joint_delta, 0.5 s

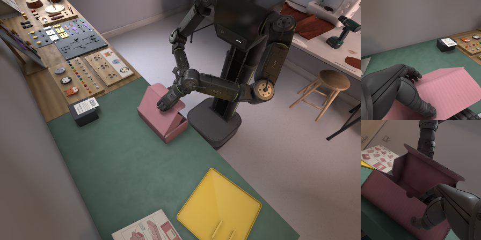R joints 22 30 -65 100 -47 -44 97, 522 -37 841, 61 27 -75, 76 8 64, 35, tips 13 16 104, 17 63 106, 3 64 105, -10 63 102, -23 66 92. L joints 60 26 -61 86 56 -66 65, 593 14 970, -19 -50 -85, -98 0 22, 70, tips 13 3 105, 18 -80 105, 3 -81 105, -10 -81 102, -23 -80 90. Torso joints 764. Base. Camera 935 465 1629, -40 -40 -83, -74 67 4

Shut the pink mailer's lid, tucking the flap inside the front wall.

R500500500500500500500501t500500500i500500500m500500500l500500500 L476519495546453524525499t500499499i500500500m500500500r500500501l500499500
